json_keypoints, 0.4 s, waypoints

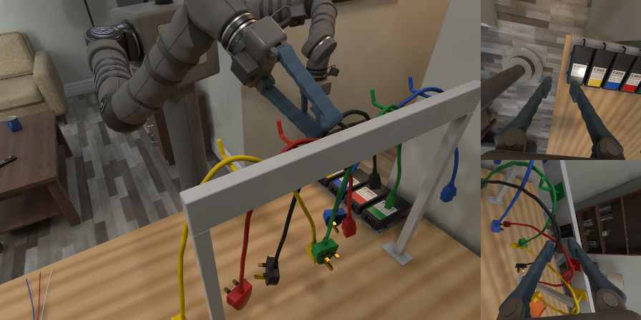R 814 -261 445, 83 3 -56, 55 -24 80, 30. L 541 160 156, 0 -1 -100, 96 -28 0, 40. Camera 995 -589 659, -59 54 -60, 70 71 -5
{"right": {"points": [714.8, -265.1, 511.6, 800.8, -255.3, 424.8, 828.0, -267.0, 464.7]}, "left": {"points": [540.7, 160.3, 275.9, 569.4, 151.2, 155.9, 512.1, 168.1, 155.8]}}

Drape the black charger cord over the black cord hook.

{"right": {"points": [696.2, -260.5, 511.7, 782.1, -250.6, 424.9, 809.4, -262.3, 464.7]}, "left": {"points": [540.7, 160.2, 275.7, 569.4, 151.0, 155.8, 512.1, 167.9, 155.6]}}
